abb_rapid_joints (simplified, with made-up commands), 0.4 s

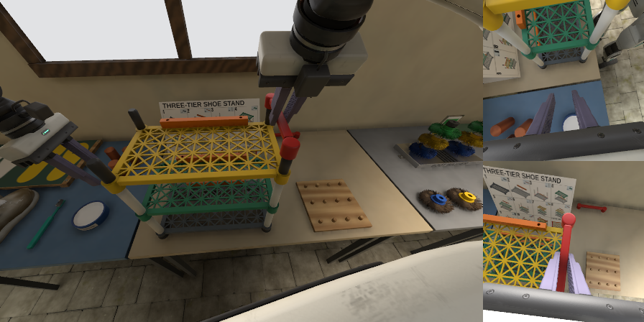R joints 117 45 -82 122 95 -102 88, 425 -180 391, 43 -8 -90, -20 -98 -1, 17. L joints 71 46 -53 74 86 -105 -76, 529 303 219, -5 -26 -96, -98 20 0, 38. Torso joints 396. Base. Head -15 47. Camera 147 -20 585, 66 -18 -73, -26 -97 0
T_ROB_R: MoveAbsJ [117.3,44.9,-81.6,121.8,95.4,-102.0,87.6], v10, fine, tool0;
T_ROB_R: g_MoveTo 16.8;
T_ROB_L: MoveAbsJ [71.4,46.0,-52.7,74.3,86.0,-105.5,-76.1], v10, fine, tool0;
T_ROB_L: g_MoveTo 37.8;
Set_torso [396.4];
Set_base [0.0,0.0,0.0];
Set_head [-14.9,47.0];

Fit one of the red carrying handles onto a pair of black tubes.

T_ROB_R: MoveAbsJ [115.8,45.3,-82.3,123.2,93.9,-101.1,88.5], v40, fine, tool0;
T_ROB_R: g_MoveTo 39.8;
